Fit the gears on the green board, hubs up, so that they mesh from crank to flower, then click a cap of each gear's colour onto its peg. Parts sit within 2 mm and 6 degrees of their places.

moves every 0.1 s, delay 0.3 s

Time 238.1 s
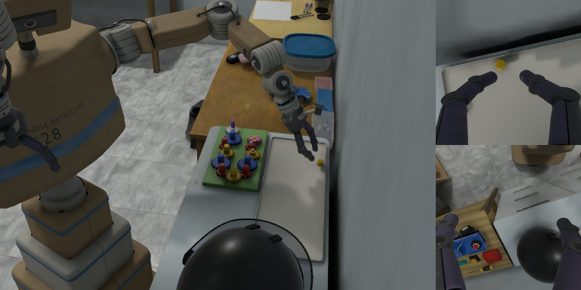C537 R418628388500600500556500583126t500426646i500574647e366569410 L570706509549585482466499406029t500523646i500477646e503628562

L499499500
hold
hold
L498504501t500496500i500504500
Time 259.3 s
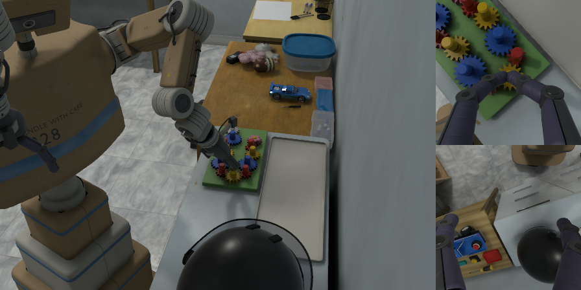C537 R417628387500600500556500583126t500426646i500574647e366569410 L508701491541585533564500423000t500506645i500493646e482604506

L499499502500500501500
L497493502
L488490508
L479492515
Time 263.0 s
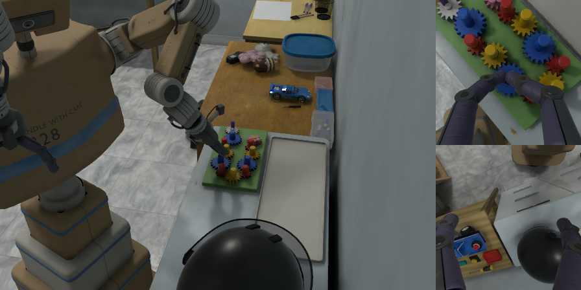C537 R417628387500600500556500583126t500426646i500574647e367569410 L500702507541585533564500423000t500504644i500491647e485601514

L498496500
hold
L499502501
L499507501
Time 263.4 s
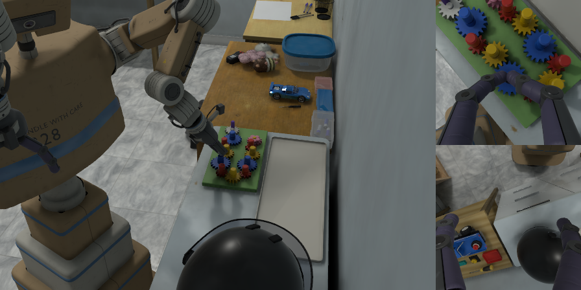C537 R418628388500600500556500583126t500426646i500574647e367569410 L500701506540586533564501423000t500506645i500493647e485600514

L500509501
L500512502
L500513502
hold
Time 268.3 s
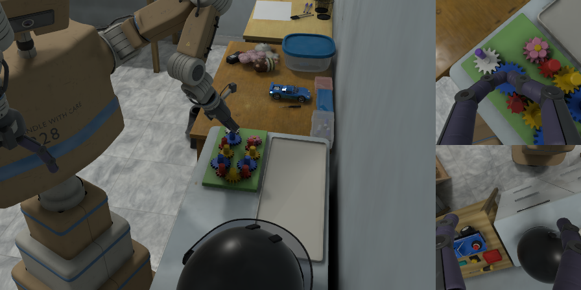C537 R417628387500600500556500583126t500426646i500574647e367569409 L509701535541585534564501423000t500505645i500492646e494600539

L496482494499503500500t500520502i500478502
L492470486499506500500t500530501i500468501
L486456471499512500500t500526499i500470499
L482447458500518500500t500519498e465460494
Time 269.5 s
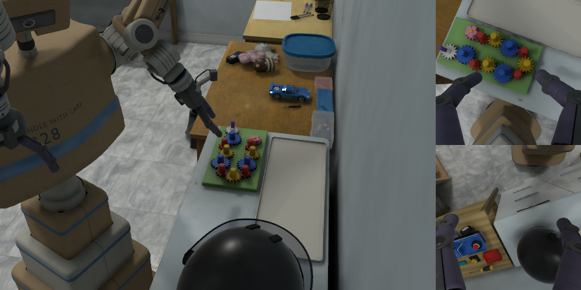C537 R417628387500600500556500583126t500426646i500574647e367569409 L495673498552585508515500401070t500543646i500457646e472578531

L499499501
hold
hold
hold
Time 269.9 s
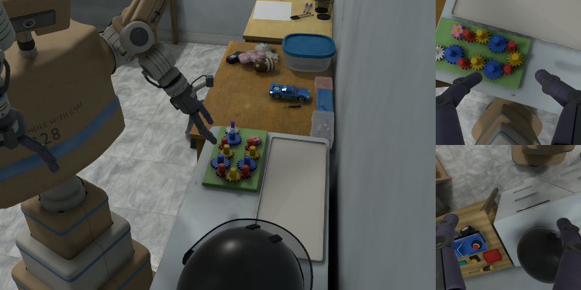C537 R417628388500600500556500583126t500426646i500574647e366569409 L494674495552585505510499401070t500544646i500457646e472579529

hold
hold
hold
hold
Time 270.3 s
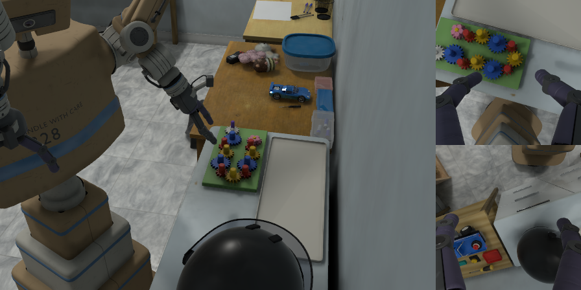C537 R417628388500600500556500583126t500426646i500574647e366569409 L494674495552585505510499401070t500544646i500457646e472579529

hold
hold
hold
hold
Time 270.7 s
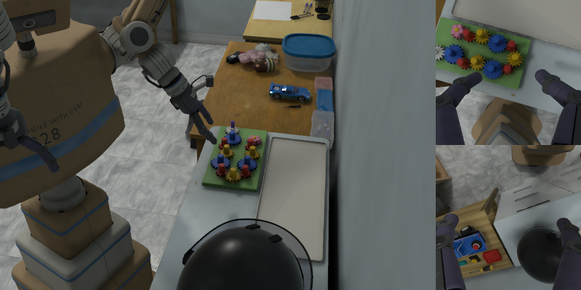C537 R417628388500600500556500583126t500426646i500574647e366569409 L494674495552585505510499401070t500544646i500457646e472579529

done
